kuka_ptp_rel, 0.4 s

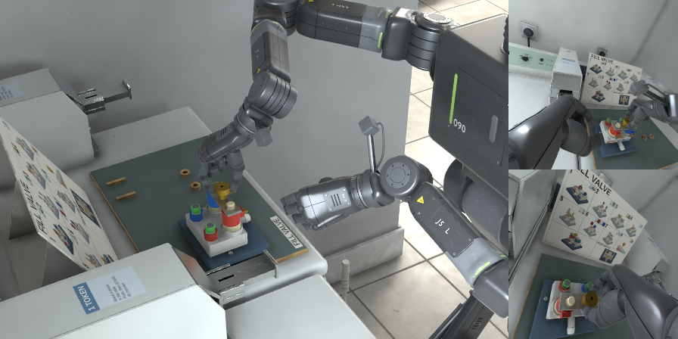R joints 99 48 -100 113 58 -86 94, 492 -224 141, 0 1 -100, 89 -45 0, 14, tips 13 26 125, 16 66 125, 6 45 63, -10 42 56, -22 41 51. L joints 69 37 -69 127 36 -59 116, 430 -43 214, 7 -81 -58, -100 -8 0, 6, tips 15 -31 124, 15 -63 126, 6 -43 74, -10 -40 66, -21 -39 59. Torso joints 375. Base. Camera 1008 991 1141, -35 -73 -59, -89 46 -3

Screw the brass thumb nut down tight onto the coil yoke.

R: PTP_REL {A1 -0.85, A2 -7.07, A3 0.80, A4 -6.50, A5 4.74, A6 -12.96, A7 19.20}
R: GRIP(0.5)
R: SET_thumb({thumb_x 1.6, thumb_y 0.9, thumb_z 1.0})
L: PTP_REL {A1 -0.01, A2 -0.05, A3 -0.02, A4 0.12, A5 -0.12, A6 -0.14, A7 0.09}
L: GRIP(6.6)
